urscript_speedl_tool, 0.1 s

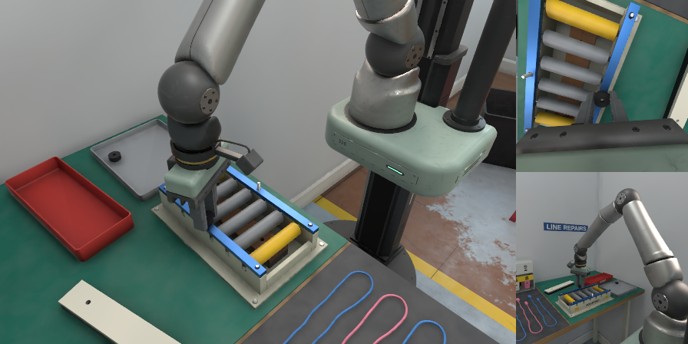R -90 463 444, 0 100 0, -39 0 -92, 24. Base. Camera 539, -1 64 77, 100 1 0

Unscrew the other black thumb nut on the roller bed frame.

speedl(in_tool([0.000, 0.000, 0.000, 0.00, 0.00, -2.24]), a=5)
rq_move(255)
set_base([0.000, 0.000, 0.00])
